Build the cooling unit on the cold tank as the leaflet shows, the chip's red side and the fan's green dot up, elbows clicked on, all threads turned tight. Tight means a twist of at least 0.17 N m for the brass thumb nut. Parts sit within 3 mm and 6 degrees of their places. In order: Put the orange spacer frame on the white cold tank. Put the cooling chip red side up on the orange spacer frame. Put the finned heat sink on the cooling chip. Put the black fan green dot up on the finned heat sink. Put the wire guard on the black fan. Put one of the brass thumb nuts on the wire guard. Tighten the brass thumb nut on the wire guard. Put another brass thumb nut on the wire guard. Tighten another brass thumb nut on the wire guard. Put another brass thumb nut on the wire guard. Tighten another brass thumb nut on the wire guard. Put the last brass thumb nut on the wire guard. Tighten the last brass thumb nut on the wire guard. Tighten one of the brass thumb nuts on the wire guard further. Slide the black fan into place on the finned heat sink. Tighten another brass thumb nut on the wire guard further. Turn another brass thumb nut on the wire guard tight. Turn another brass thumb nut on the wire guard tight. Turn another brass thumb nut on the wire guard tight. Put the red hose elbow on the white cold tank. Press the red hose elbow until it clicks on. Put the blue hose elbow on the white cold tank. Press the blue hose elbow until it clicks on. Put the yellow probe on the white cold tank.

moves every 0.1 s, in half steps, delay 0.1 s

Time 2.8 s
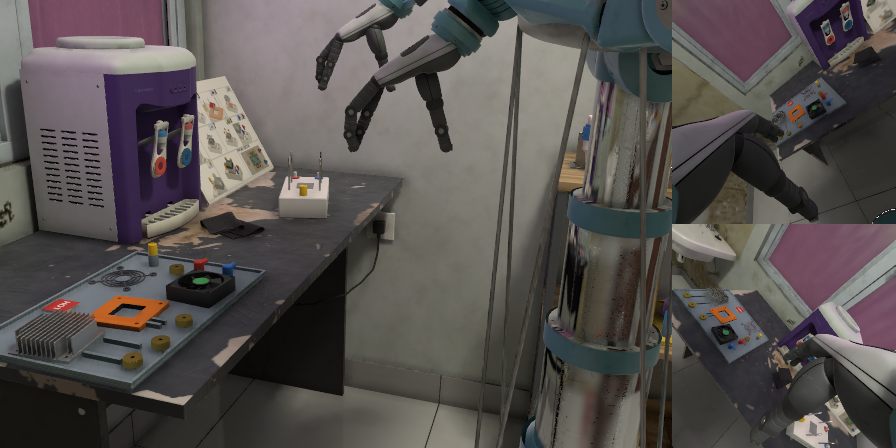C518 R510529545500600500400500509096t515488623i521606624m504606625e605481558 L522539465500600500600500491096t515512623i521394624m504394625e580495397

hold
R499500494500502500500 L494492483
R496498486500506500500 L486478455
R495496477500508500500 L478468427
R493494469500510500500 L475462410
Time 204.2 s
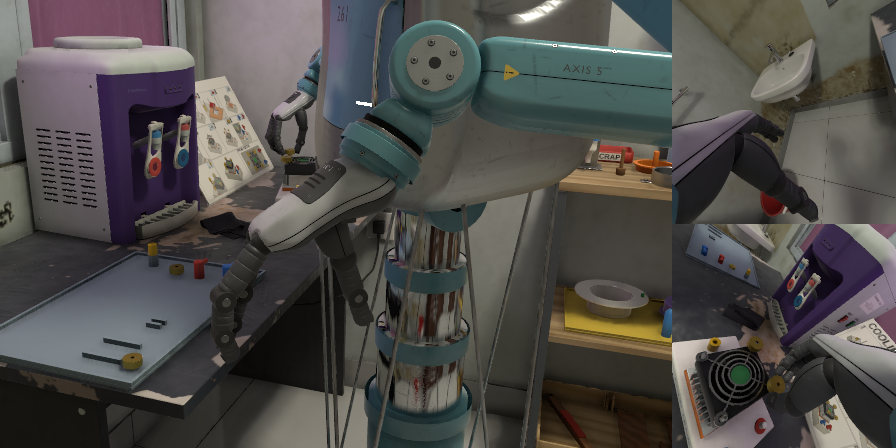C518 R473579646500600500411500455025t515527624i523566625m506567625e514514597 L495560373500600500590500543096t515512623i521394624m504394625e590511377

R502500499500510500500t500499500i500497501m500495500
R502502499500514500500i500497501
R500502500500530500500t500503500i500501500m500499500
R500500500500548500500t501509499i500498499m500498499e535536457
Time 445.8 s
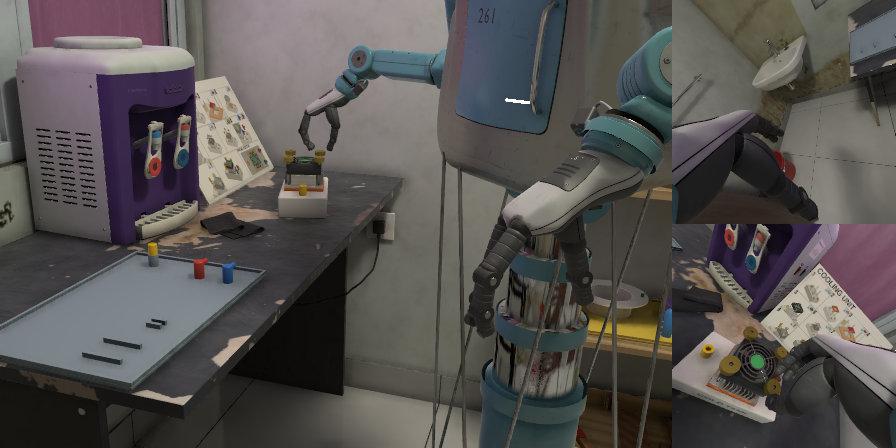C518 R492576646500600500402500519030t515524625i524570625m507570625e571523599 L546560386500600500590500544096t515512623i521394624m504394625e640511390

hold
R500498500500498500500
hold
R500500500
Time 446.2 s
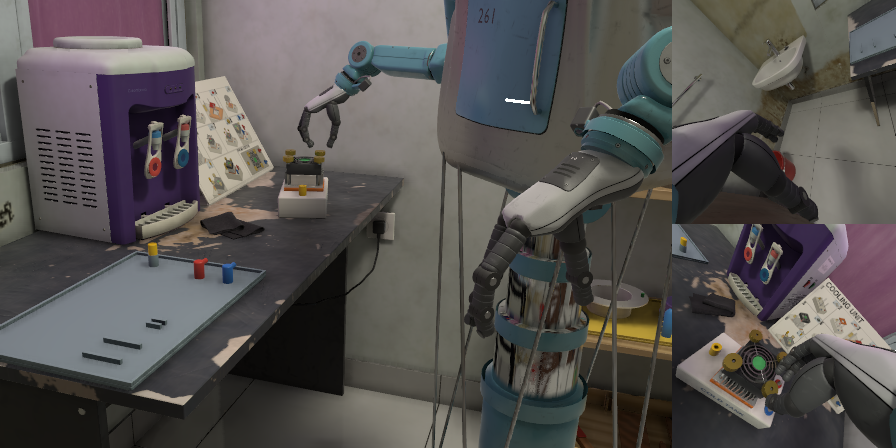C518 R492574646500600500400500507030t515524625i524570625m507570625e570521601 L546560386500600500590500544096t515512623i521394624m504394625e640511390

Rt500499500i500502501m500499499
Rt500490501i499512502m499489492
Rt500477501i496525501m498476474
Rt500469499i495531498m499477461
Rt500472497i494525496m500487461
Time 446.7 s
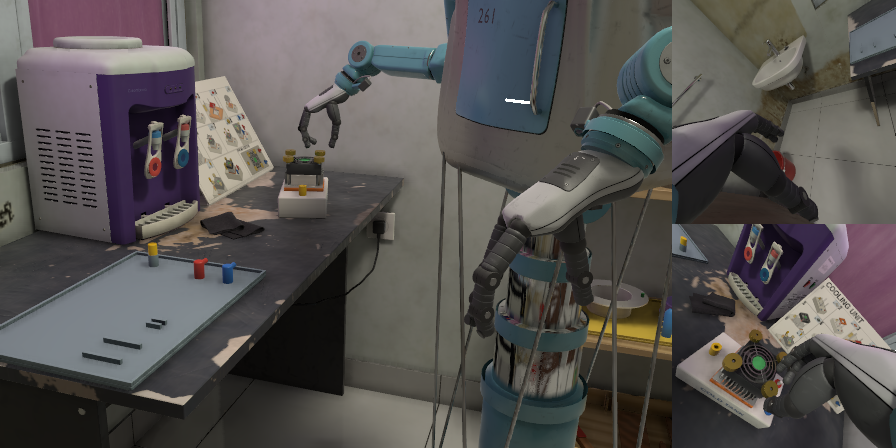C518 R492574646500600500400500507039t515515626i523581628m506558616e570521601 L546560385500600500590500544096t515512623i521394624m504394625e640511390

Ri497513497m501495477
Ri496505498m501499489
Rm501500494
Rt500502501i498499500
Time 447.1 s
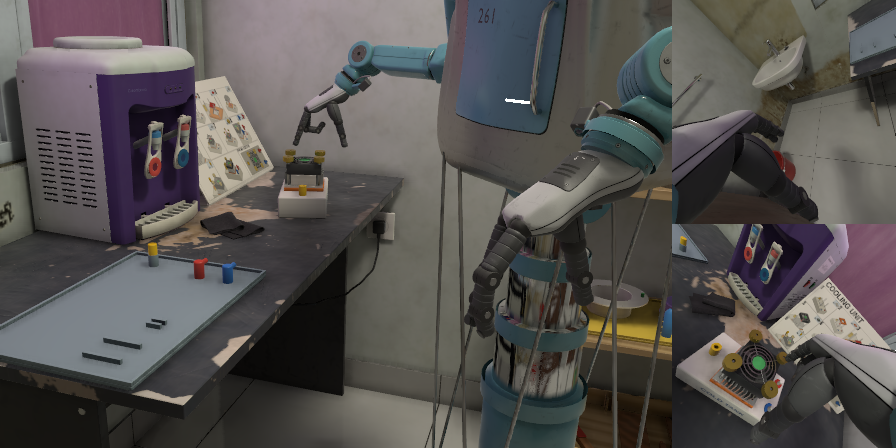C518 R492574646500600500400500507071t515488623i517606624m506543578e570521601 L546560385500600500590500544096t515512623i521394624m504394625e640511390

Rt500511501i499496501m500500498
R500500500499498498500t500516501i500491501
Rt500513501i500488501
R500500500500498500500
